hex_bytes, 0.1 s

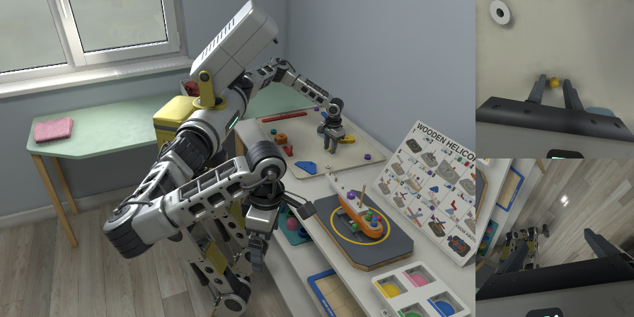R 34 577 524, 0 100 0, -34 0 -94, 110. L 373 899 1361, 0 100 0, -47 -1 88, 34. Base. Camera 917, -2 57 82, 100 4 0

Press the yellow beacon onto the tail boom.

800800800800800800000800800800800800800B07800800800
